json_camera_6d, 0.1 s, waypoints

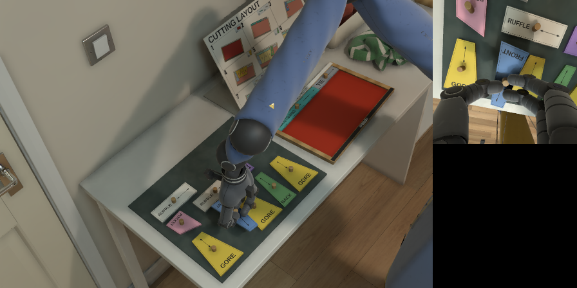R 58 187 1491, 8 62 78, 53 -69 49, 2, tips 0 -14 159, 15 14 160, -15 7 158. Camera 1313, -9 -65 -76
{"arm": {"position": [0.058, 0.187, 1.491], "rotation": [-0.847, -0.371, 0.382, 0.526, -0.692, 0.494], "gripper": 0.002, "thumb": [0.000, -0.014, 0.159], "index": [0.015, 0.014, 0.160], "middle": [-0.015, 0.007, 0.158]}}

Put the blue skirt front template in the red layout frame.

{"arm": {"position": [0.088, 0.148, 1.517], "rotation": [-0.536, -0.623, 0.569, 0.839, -0.464, 0.283], "gripper": 0.000, "thumb": [0.000, -0.010, 0.156], "index": [0.015, 0.009, 0.158], "middle": [-0.015, 0.008, 0.158]}}
